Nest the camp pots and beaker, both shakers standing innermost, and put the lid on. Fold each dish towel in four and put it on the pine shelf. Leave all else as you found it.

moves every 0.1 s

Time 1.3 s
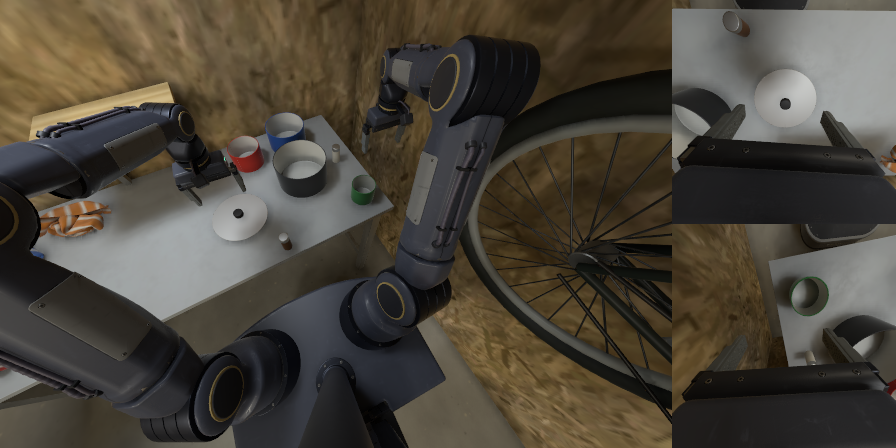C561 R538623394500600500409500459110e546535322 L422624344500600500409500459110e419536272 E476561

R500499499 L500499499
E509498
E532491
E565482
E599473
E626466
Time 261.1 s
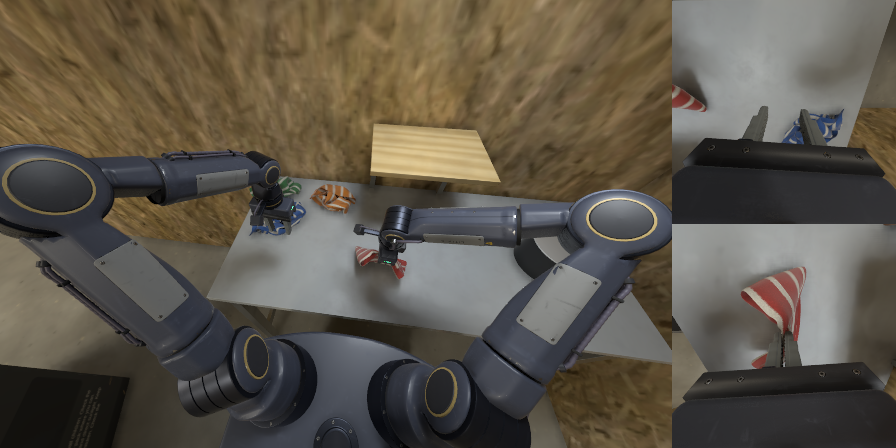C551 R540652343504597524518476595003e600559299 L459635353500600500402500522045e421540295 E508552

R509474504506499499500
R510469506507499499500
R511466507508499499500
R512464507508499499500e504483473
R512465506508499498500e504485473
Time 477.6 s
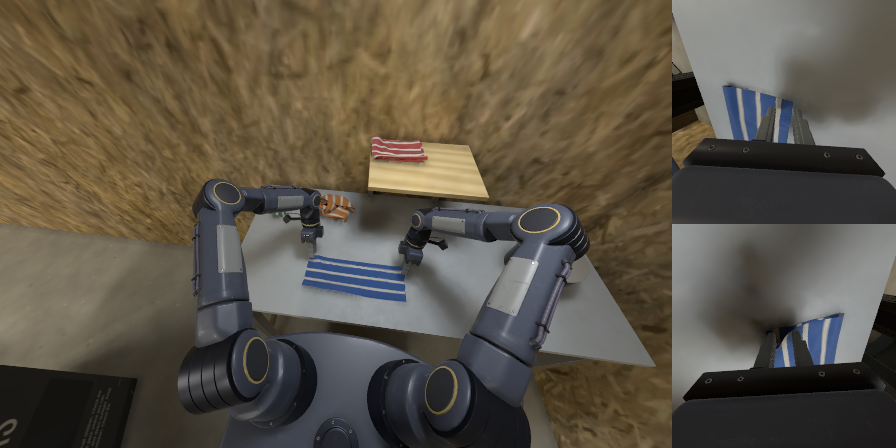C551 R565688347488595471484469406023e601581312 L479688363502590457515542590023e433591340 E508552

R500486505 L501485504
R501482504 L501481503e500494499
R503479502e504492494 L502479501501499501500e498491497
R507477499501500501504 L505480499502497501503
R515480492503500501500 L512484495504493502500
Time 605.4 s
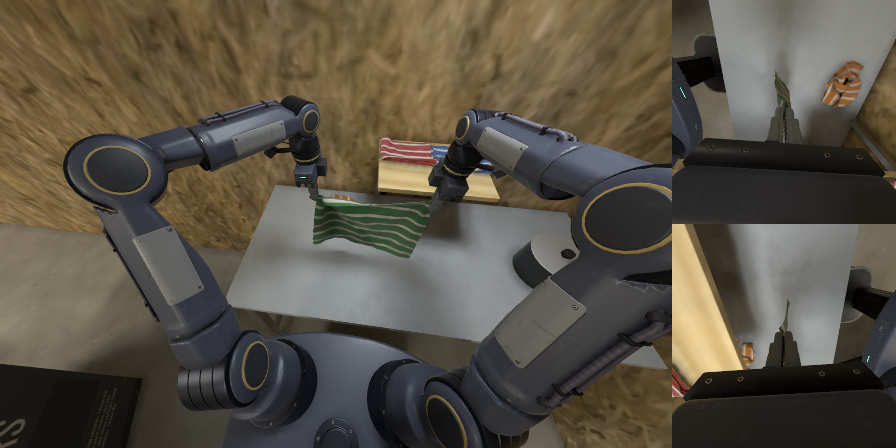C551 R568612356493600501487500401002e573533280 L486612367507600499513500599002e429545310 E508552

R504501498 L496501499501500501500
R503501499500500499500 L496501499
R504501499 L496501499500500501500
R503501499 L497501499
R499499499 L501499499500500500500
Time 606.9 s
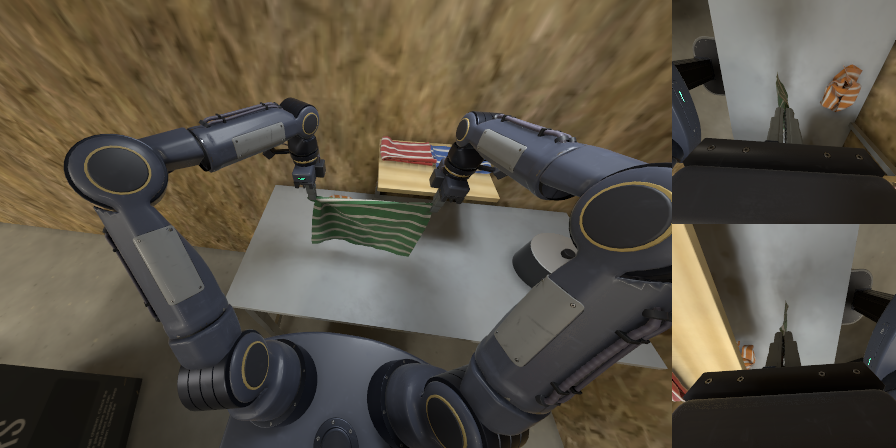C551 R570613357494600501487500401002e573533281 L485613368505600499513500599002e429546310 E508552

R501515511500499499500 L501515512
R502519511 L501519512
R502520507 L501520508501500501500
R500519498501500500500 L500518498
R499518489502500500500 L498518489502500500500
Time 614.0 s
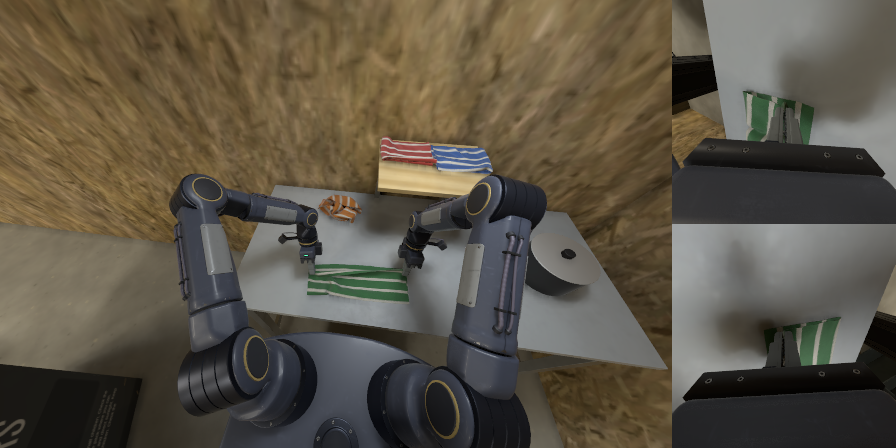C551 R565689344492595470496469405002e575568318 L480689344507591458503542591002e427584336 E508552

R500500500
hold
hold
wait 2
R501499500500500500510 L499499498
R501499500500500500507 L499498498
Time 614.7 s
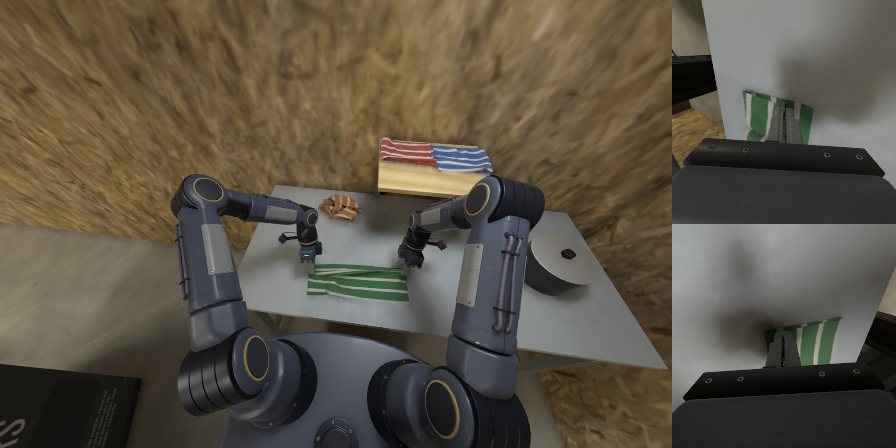C551 R565690344492595469496469405002e575569319 L480689344507590458504542591002e427585336 E508552

R500499501500500500513 L498498498
R500499501 L498497497
R500498502500500500518 L498496496501500500500
R500497503 L499493493502500500500
R500495505500500500515 L500490491503500500500
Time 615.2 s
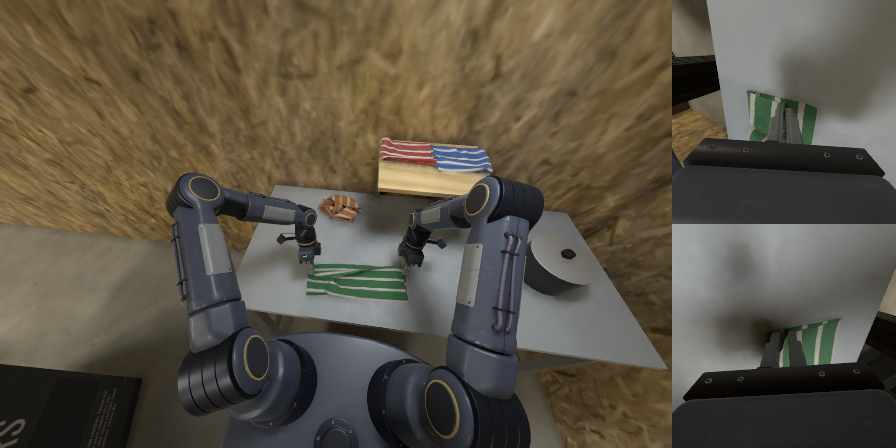C551 R566689345492595469496469405012e575569319 L479688343507591459504541591002e426582335 E508552

R500493505 L500489489504500500500
R500491505 L500489488504500500500
R500487504 L499492488503500500500
R500482504 L499494487503500499500
R500480504 L500496487503500499500
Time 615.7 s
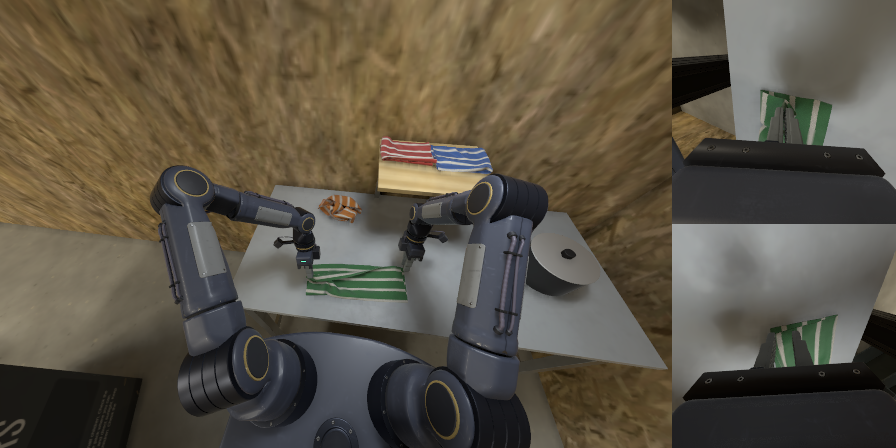C551 R566684348492595469496469405023e575567318 L479684338507593465504535594002e424575331 E508552

R500480503 L500496487503500500500
R500485501 L500497489502500500500
R501490501 L499499491
R500495500 L499502495
L500505499498500500500
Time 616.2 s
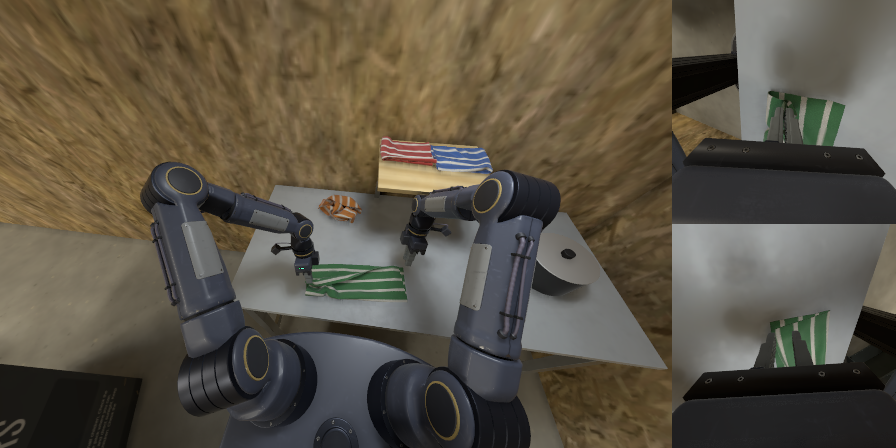C551 R566677350492595469496469405023e575563315 L478683333508594468504532595002e424572329 E508552

L501508502496500501500
L500509504495500501500
L500508505495500500500
L500508505496500500500
L500507505497500500500
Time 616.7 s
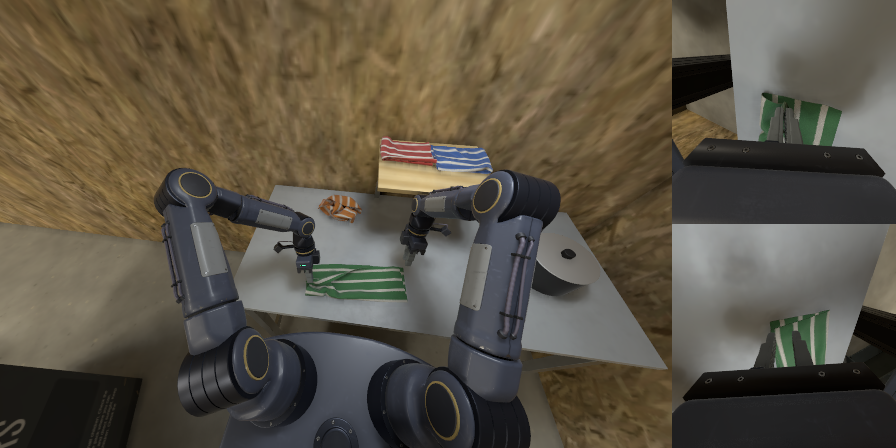C551 R566677350492595469496469405023e575563315 L479687335507592461503539592002e425579333 E508552

L500506504497500500500
L500504503
hold
L500500500
hold
hold
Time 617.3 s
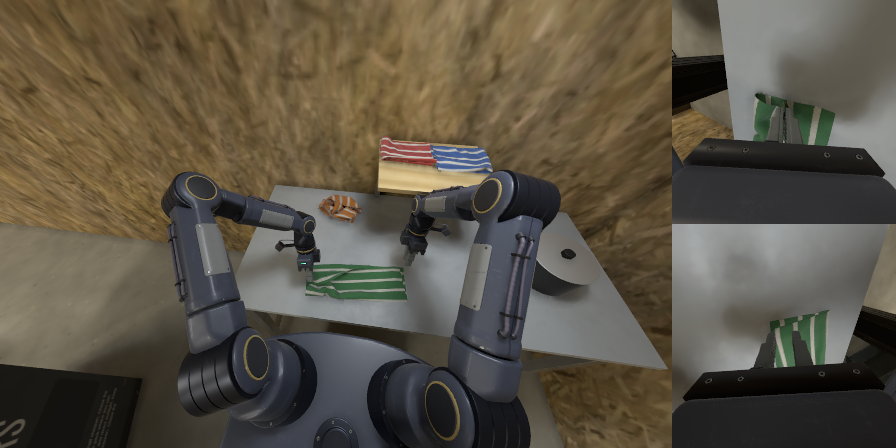C551 R566677350492595469496469405023e575563315 L479689337507591458503542591002e425581334 E508552

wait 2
L500499500500500501510
L500499501500500501507
L501499501500500500513
L500498501
L500498502500500500516
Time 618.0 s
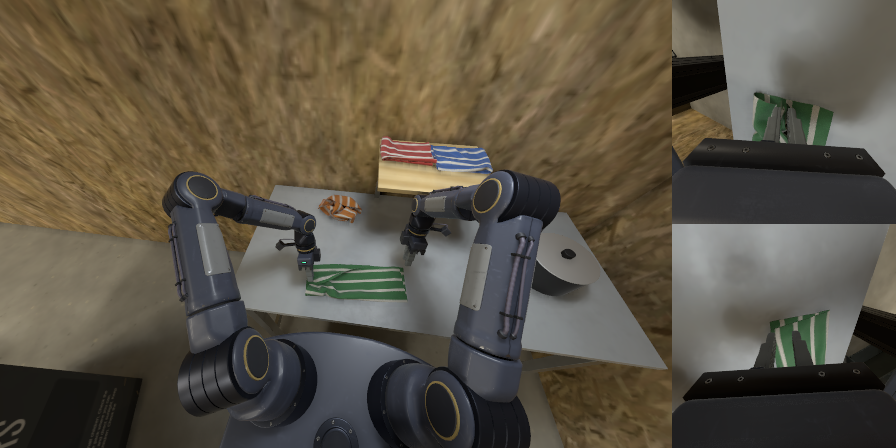C551 R566677350492595469496469405023e575563315 L479689338507591458503542591016e425581334 E508552

L500498503
L501498504500500500503
L501498505
L500498507500500500503
L500497508
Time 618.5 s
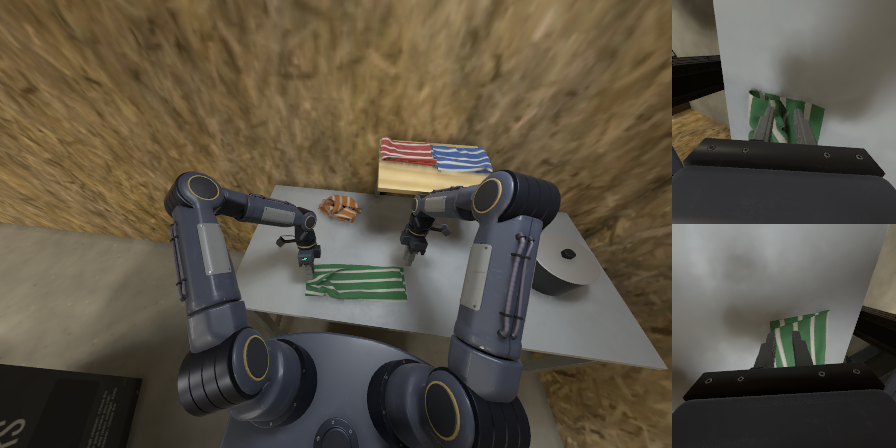C551 R566677350492595469496469405023e575563315 L479688341507590458503542591027e426582335 E508552

L501497509
L501497509
L500498510
L500498512
L501497513500500500503
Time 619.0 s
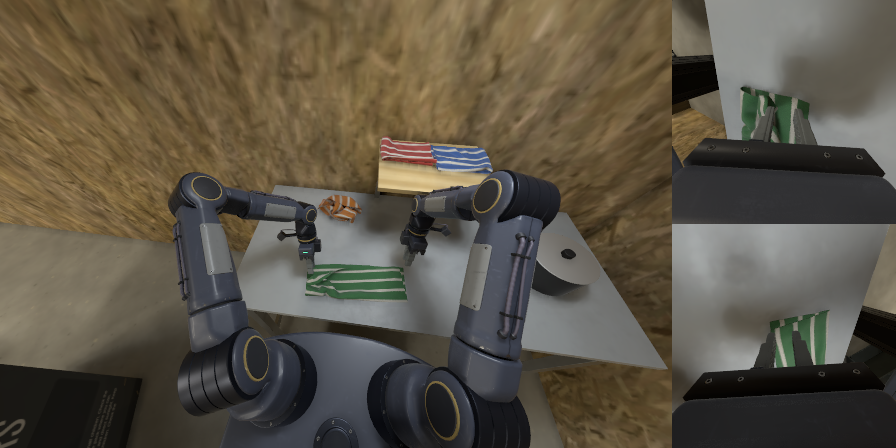C551 R566677350492595469496469405023e575563315 L479687347507590458503542591027e427583336 E508552

L501497514
L501496514
L501495513
L501489513
L501482512
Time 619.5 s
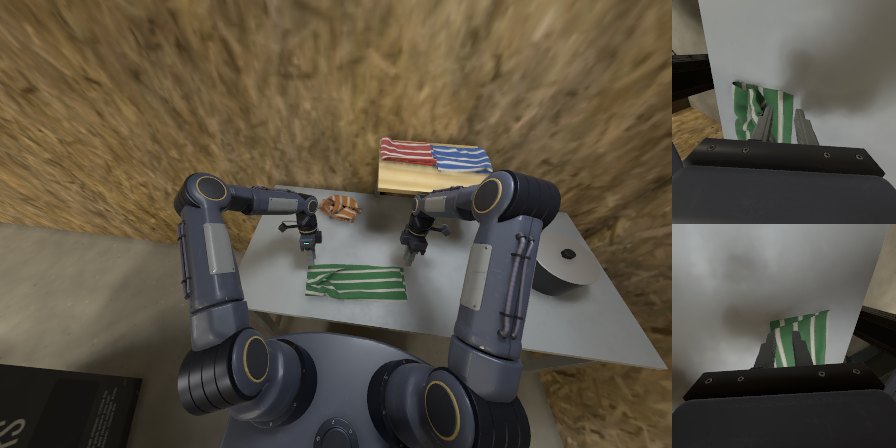C551 R566677350492595469496469405023e575563315 L479684354507590458503542591030e429584337 E508552

L500475511500500500504
L500471509e498491496
L500474507
L500481504
L501490501
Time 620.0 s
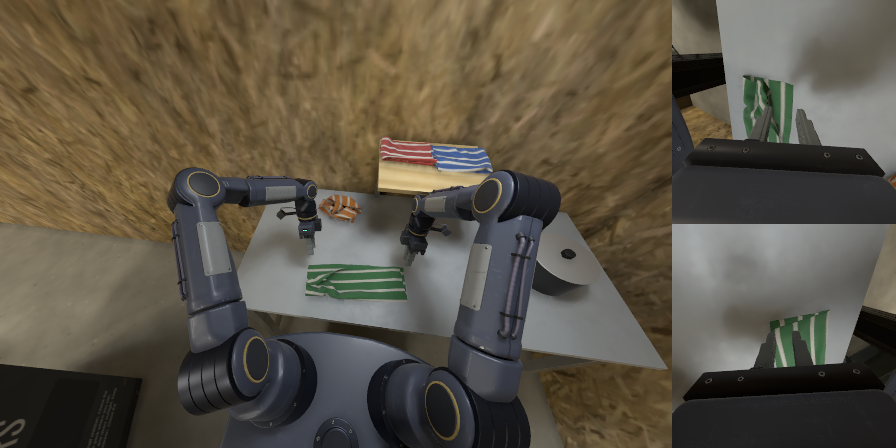C551 R566677350492595469496469405023e575563315 L479672358507590458503542591034e428579335 E508552

hold
hold
hold
L500500498502499500500
L501500496505499500500
L503500492509498501500
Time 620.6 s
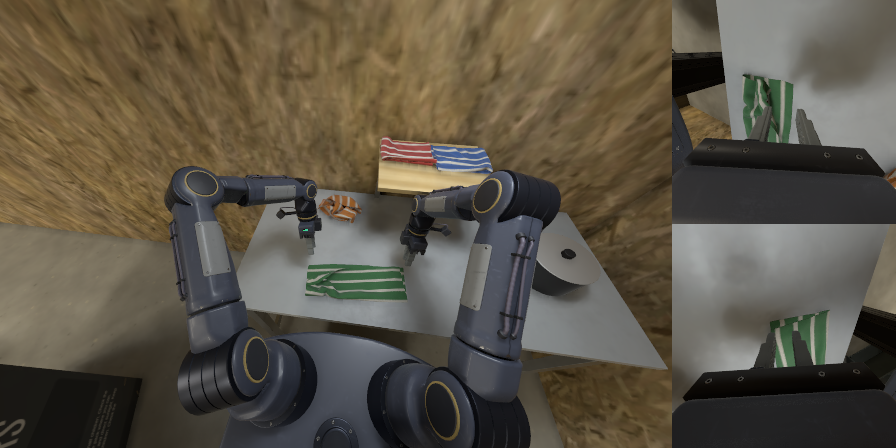C551 R566677350492595469496469405023e575563315 L480672358507591460502540592034e428577334 E508552

L505501488513497502500
L507501485516496502500
L507501485517496502497
L507500485517496501500
L507500484517496501500
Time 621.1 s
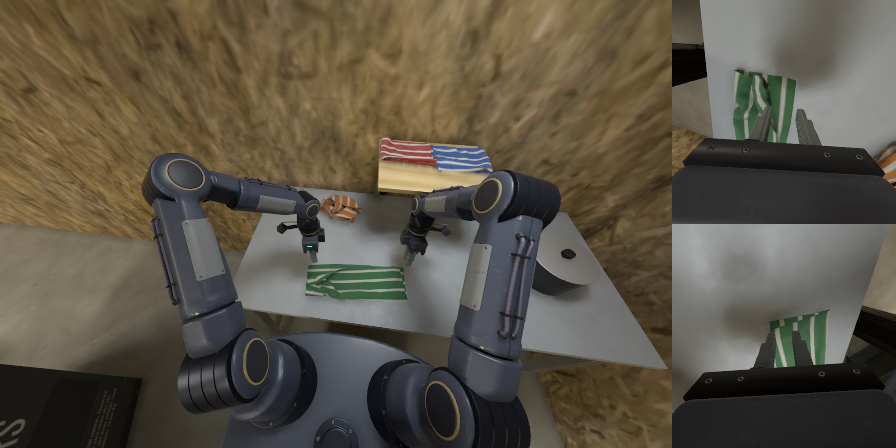C551 R566677350492595469496469405023e575563315 L483673352506598483496517598034e429564327 E508552

L507500484518495502500
L507499484518495502500
L506499485518496502500
L506499484518496502500e537478488
L506501484517495502500e540485492
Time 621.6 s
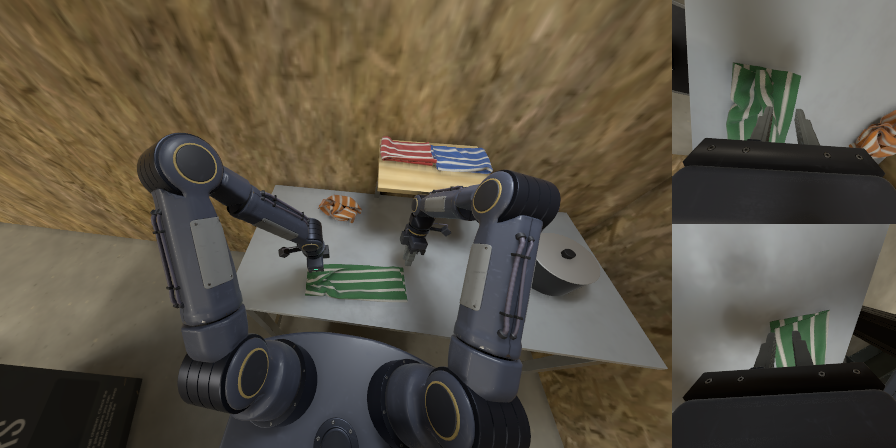C551 R566677350492595469496469405023e575563315 L486673345503599515489485598031e444550320 E508552

L505504485516495502500
L505508485517495503500
L505509486517495503500
L506509487517495502500
R500499499 L506509487517495502500
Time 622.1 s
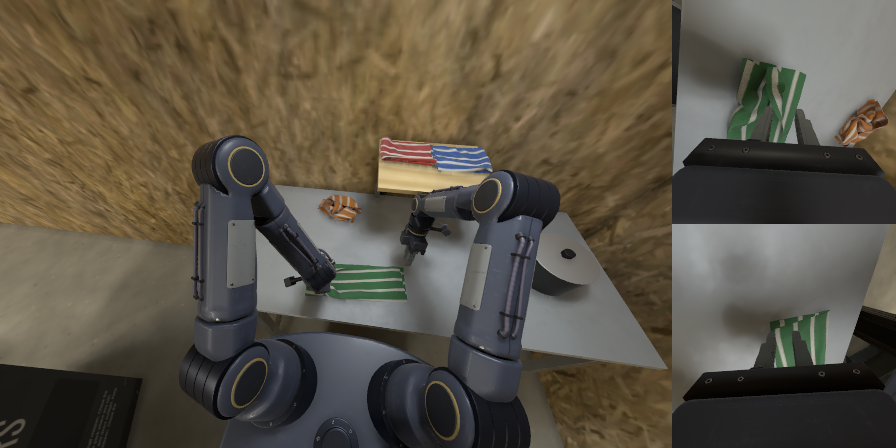C551 R566677350492595469496469405023e575563316 L489677337495589545482455587031e461554325 E508552

L505510489514496502500
L503511492510497502500
L500513496506498501500
L499514499
L498513501
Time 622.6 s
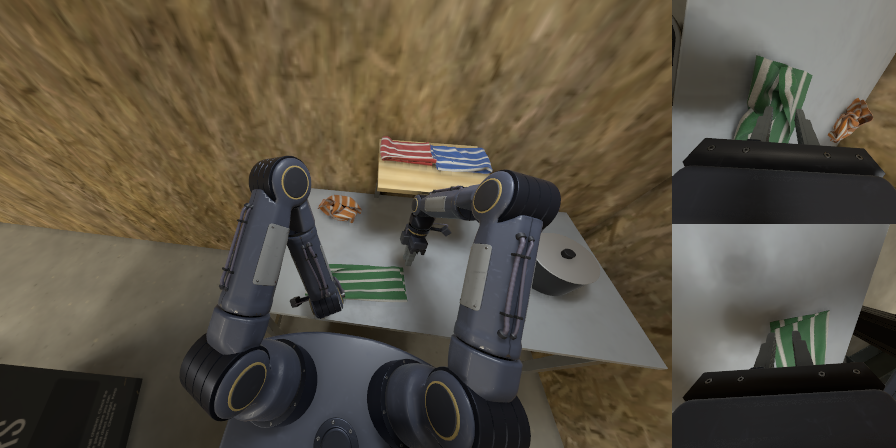C551 R566677350492595469496469405023e575563315 L490683334490581558480441578031e476568332 E508552

L498512502
L497509504
L497505507
L497502509
L497500510
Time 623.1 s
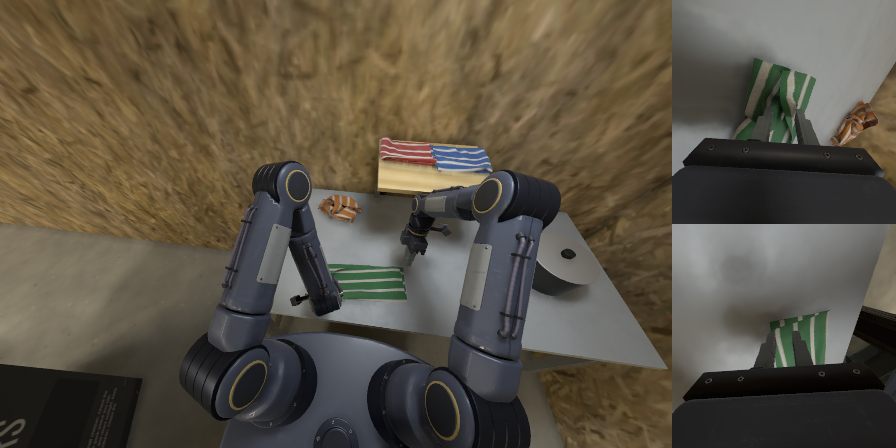C551 R566677350492595469496469405023e575563315 L489687337490581558480441578031e475572334 E508552

L496500510
L496499509
L497499507
L499499504
hold
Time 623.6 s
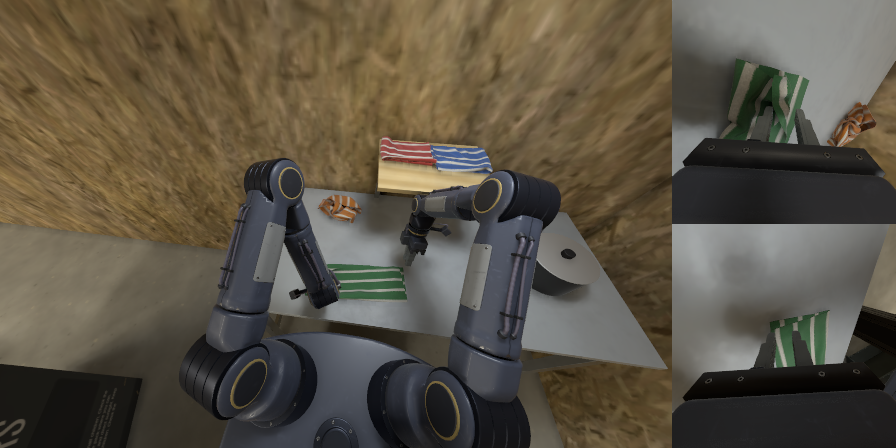C551 R566677350492595469496469405023e575563315 L488687341490581558480441578031e471570334 E508552

hold
hold
L499500499500500500497
L497499499500501500496
L495498499
L493498498500502500500
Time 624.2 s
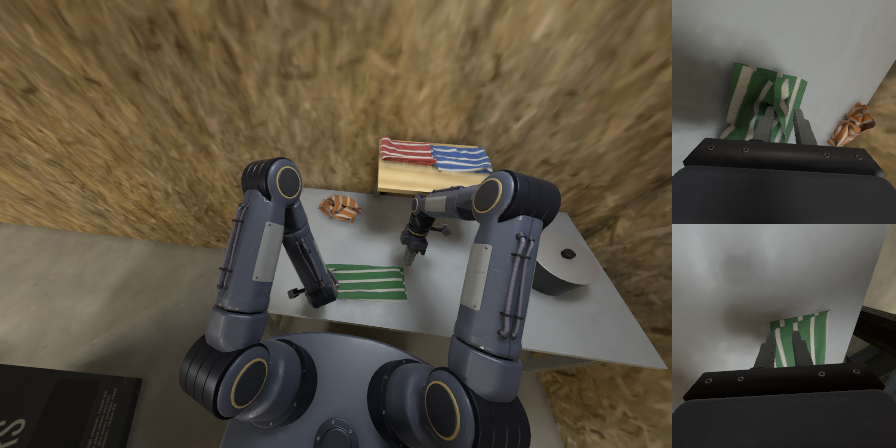C551 R566677350492595469496469405023e575563315 L487687341491581558480441578027e470570334 E508552

L491498498500503500500
L491498498500504500497e493497500
L490498498500504500500e493498500
L491499497500503500500e493500501
L490500498500503500500e491501501
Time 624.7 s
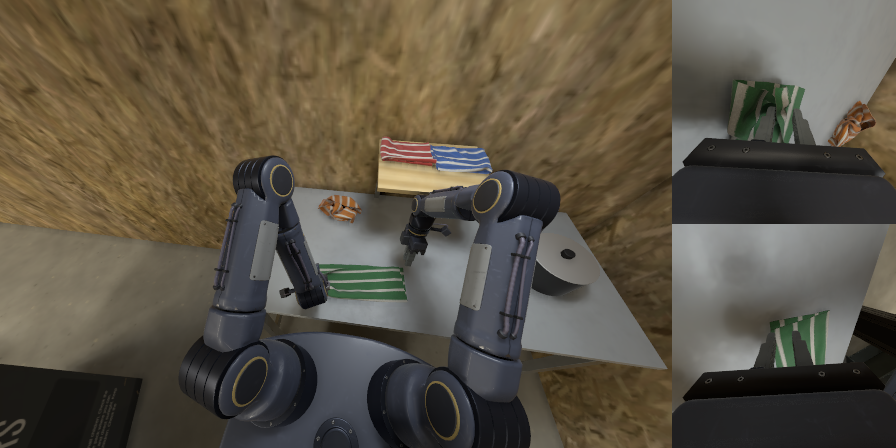C551 R566677350492595469496469405023e575563316 L482687340494581559485441580024e467569334 E508552

L491500498500504500500
L491499498500504500500
L492499498500504500500
L493499498
L496500499500502500497
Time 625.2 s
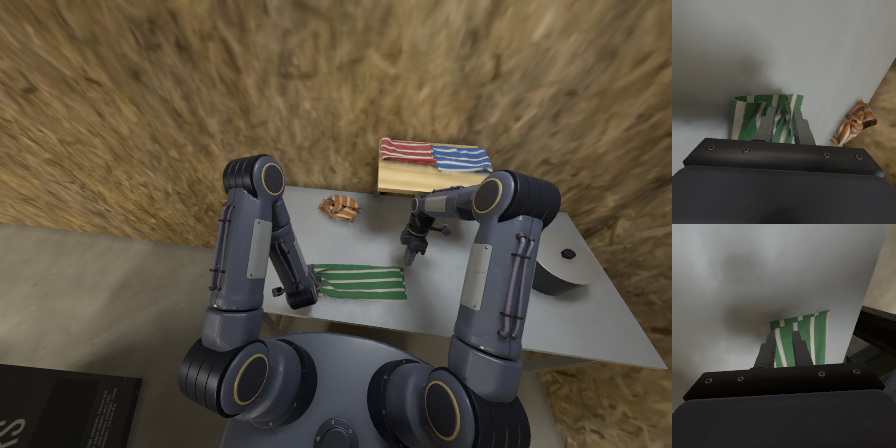C551 R566677350492595469496469405023e575563315 L478686340498581559490441580024e462569335 E508552

hold
hold
L500499499501500500509
hold
hold
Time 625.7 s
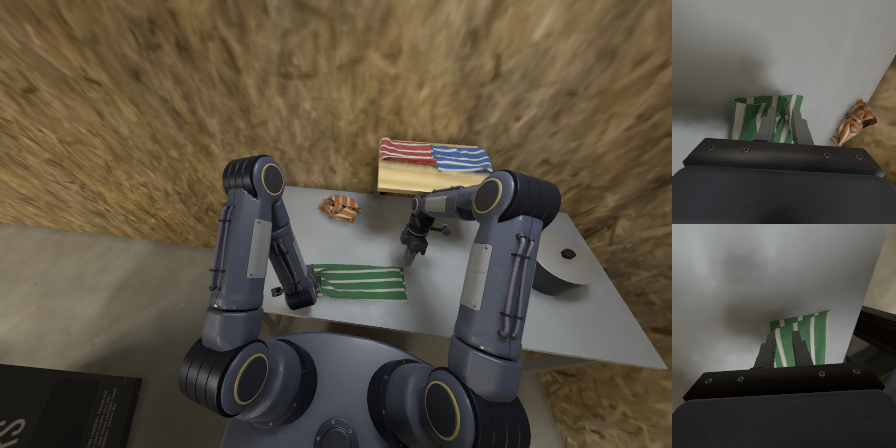C551 R566677350492595469496469405023e575563315 L478686340498581559491441580021e462569335 E508552

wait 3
L499500500
hold
L498500502
L497500503
L496500504
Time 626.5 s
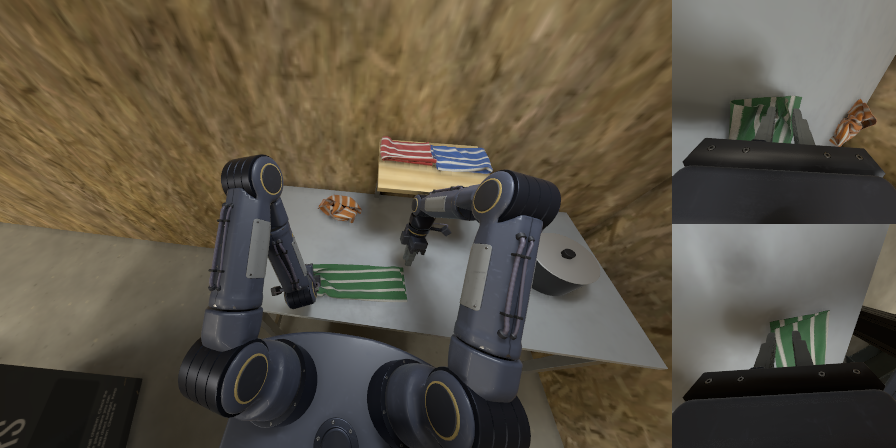C551 R566677350492595469496469405023e575563315 L478687341498580559491441580023e461569335 E508552

L496501504499501500500
L497501505
L497501504
L498500502
L498500501
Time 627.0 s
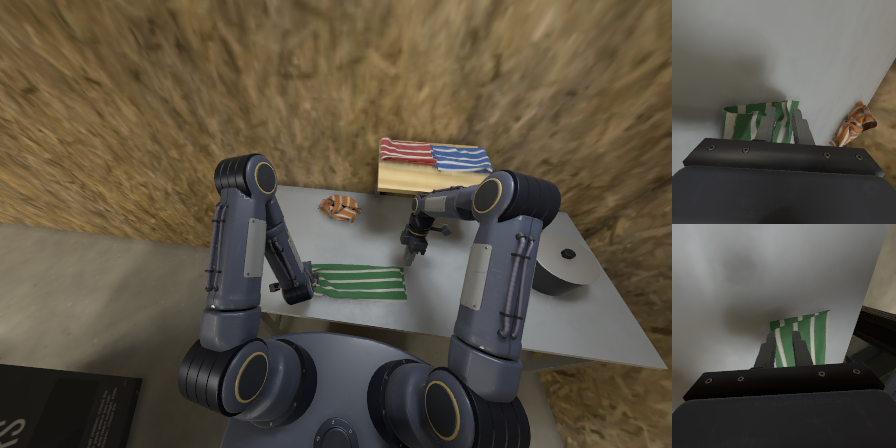C551 R566677350492595469496469405023e575563315 L476687343499581558492442581023e458569335 E508552

hold
hold
hold
L500499500
L501499502500501499504
L501499505501502499500
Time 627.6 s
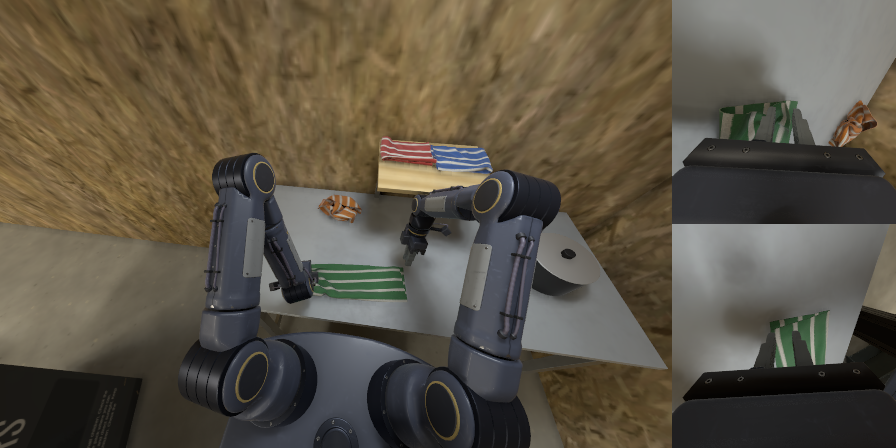C551 R566677350492595469496469405023e575563315 L476687344500581559492442581023e457568335 E508552

L501499507501502500507
L502499509500502500500
L503499510500502500509
L502499510500502500500
L501499510
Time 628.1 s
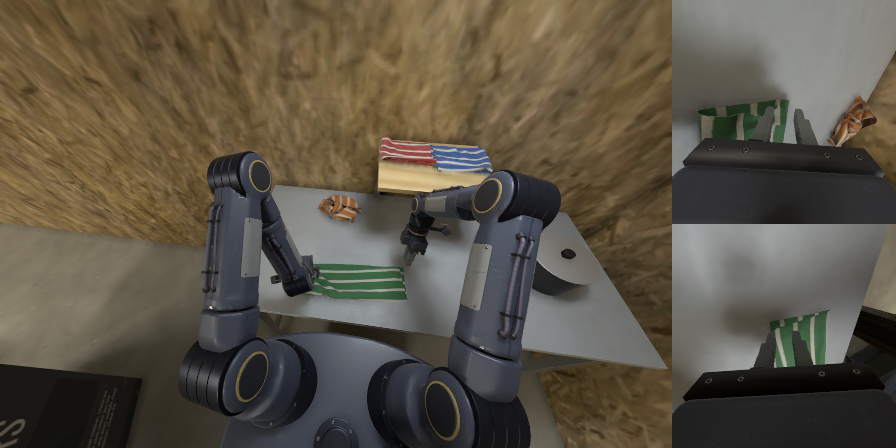C551 R566677350492595469496469405023e575563315 L477687349502581559495441581032e456567334 E508552

L501499510500501500500
L501499510
L501499510
L500499510
L501498510499501500500e501495497
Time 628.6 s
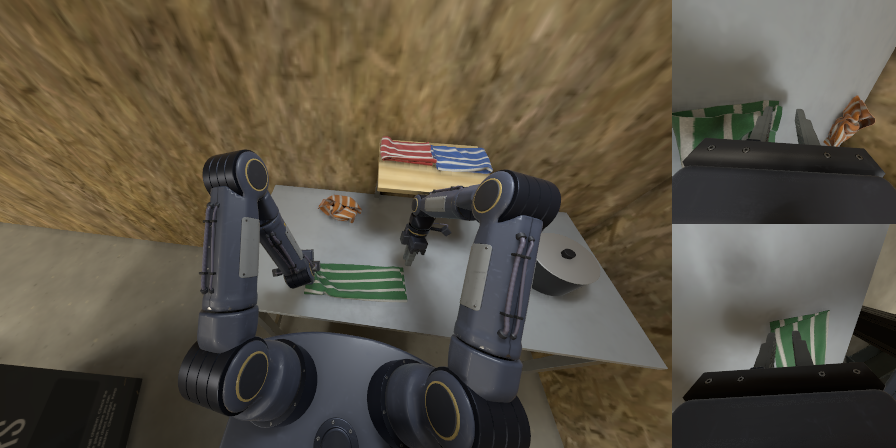C551 R566677350492595469496469405023e575563315 L477687355502581559495441581032e455566333 E508552

L501497509498501500500e501491495
L501493510495501500500e501484490
L501490509492500500500e502478485
L501484508489501499500e505471479
L499482505486501499500
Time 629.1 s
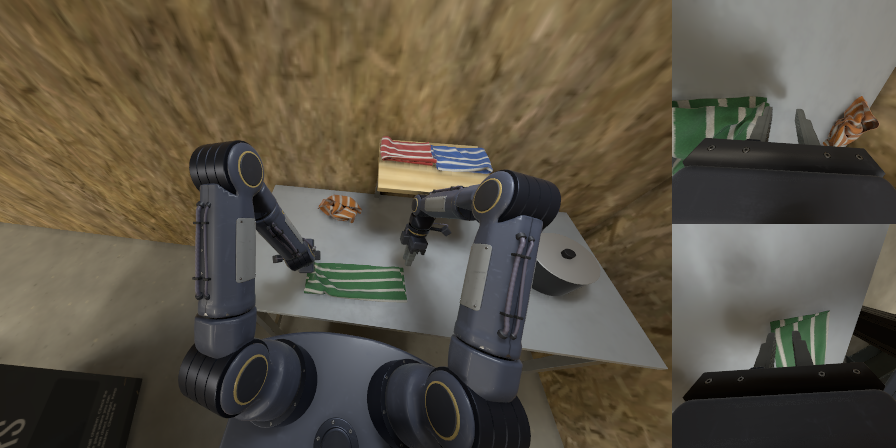C551 R566677350492595469496469405023e575563315 L478682360504588547497453588032e456557327 E508552

L497477503485501499500
L498476501484502498500
L498474500485503497500
L498473501486502497500
L497479499488501499500
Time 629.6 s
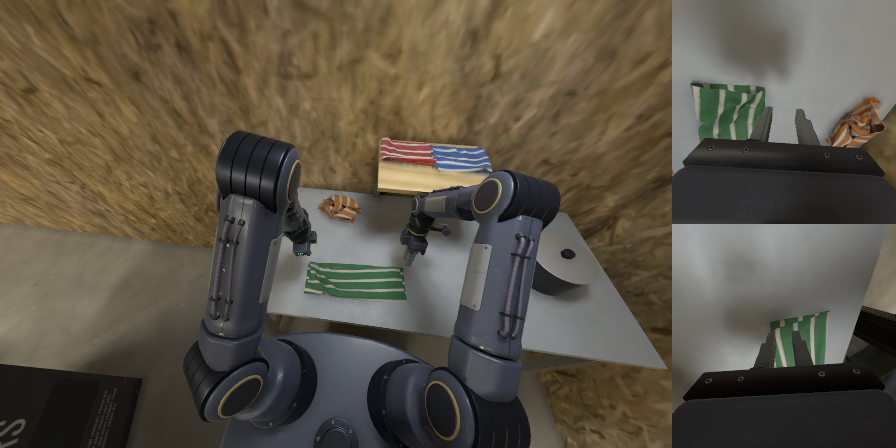C551 R566677350492595469496469405023e575563316 L477671361509596525498475597032e476544311 E508552

L497486499492501500500
L497494499496501500500
L498498499
hold
hold
hold
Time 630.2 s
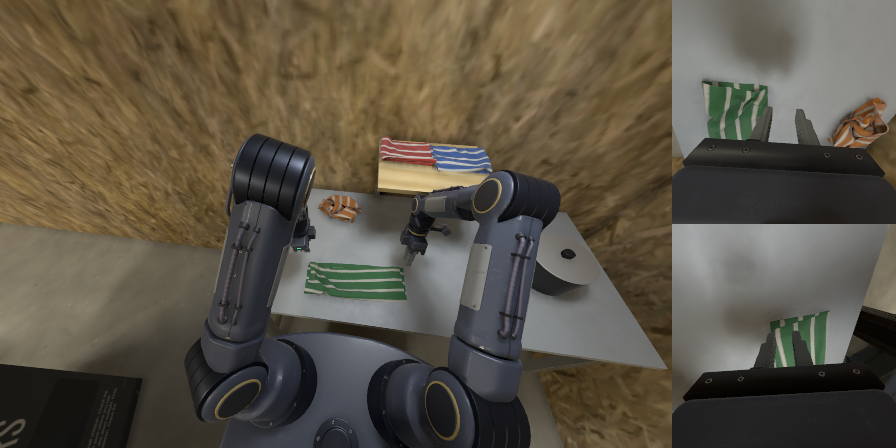C551 R566677350492595469496469405023e575563315 L476668361509598518499482598032e482544308 E508552

L500500500500500499500
L501501503501500498500
L501503506503501497500
L501504509505501496500
L501505511506501496500e481503512
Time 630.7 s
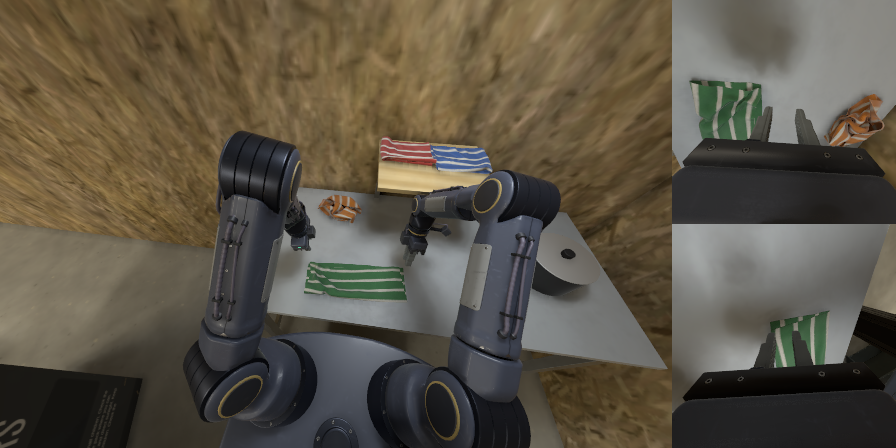C551 R566677350492595469496469405023e575563315 L476669364514597522499478597032e477545311 E508552

L499504514507501496500e479504512
L497503517508500496500e473504513
L492502519510498497500e465504513
L488501519510497498500e462505512
L482500518509496500500
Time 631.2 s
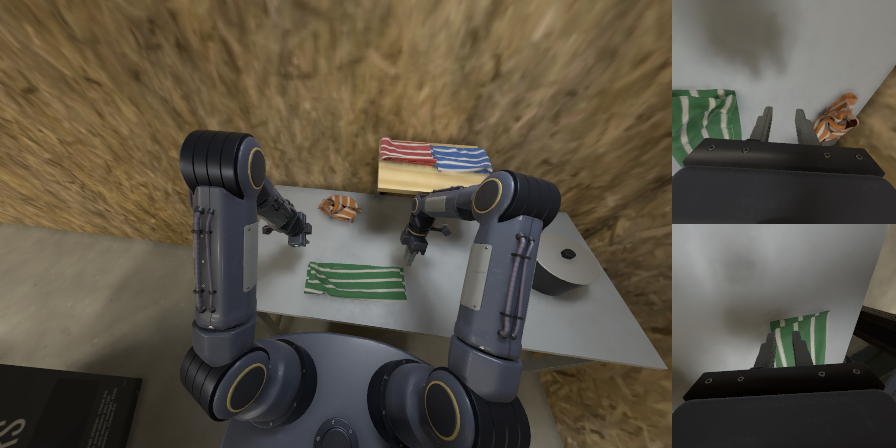C551 R566677350492595469496469405023e575563315 L474671372517592535496465593032e462546317 E508552

L476498517507496502500
L470497514506495504500e454505503
L466496509504494506500e451506500
L462495502501494507500e451505495
L461494496497495507500e455505491
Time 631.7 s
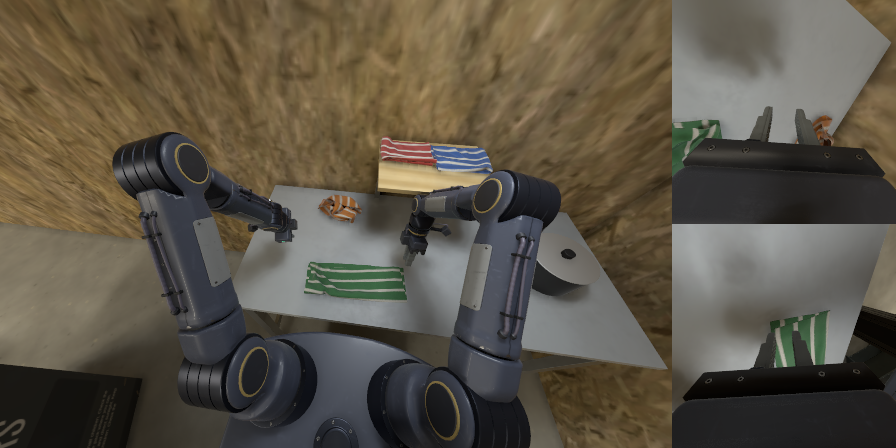C551 R566677350492595469496469405023e575563315 L457669378505590543491457590032e439549317 E508552

L463494490494496506500e457504488
L466493484492497505500e460504485
L470491480490499504500e464503482
L474490476488501502500e466503480
L481489475488503500500e471502480
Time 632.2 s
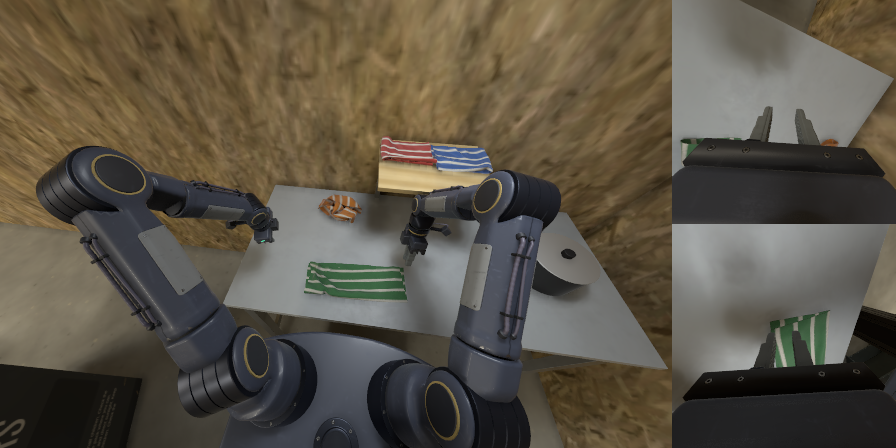C551 R566677350492595469496469405023e575563315 L441665369498596528491472596032e419550308 E508552

L485487474488504498500e474501480
L490487474489505496500e479500480
L494486476490506495500e482500481
L497486478492507495500e486500483
L499486481493506495500e489500486
